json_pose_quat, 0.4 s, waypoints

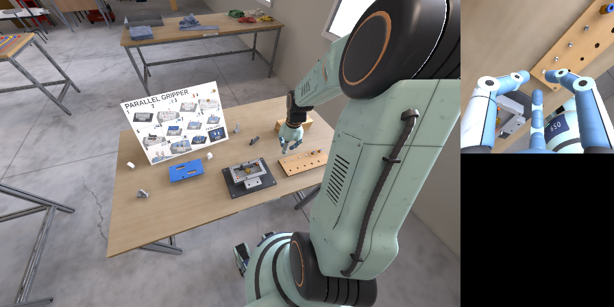R 369 -200 96, -5 -10 -99, -98 -20 7, 27, tips 0 -21 147, 19 11 147, -19 11 146. Base. Camera 41 186 658, 55 -19 -81, -32 -95 0
{"arm": {"position": [0.369, -0.200, 0.096], "rotation": [0.055, 0.775, -0.629, 0.012], "gripper": 0.027, "thumb": [0.000, -0.021, 0.147], "index": [0.019, 0.011, 0.147], "middle": [-0.019, 0.011, 0.146]}, "base": [0.000, 0.000, 0.000]}

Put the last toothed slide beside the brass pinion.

{"arm": {"position": [0.377, -0.194, 0.101], "rotation": [0.053, 0.781, -0.622, 0.012], "gripper": 0.023, "thumb": [0.000, -0.018, 0.146], "index": [0.015, 0.009, 0.146], "middle": [-0.016, 0.009, 0.145]}}
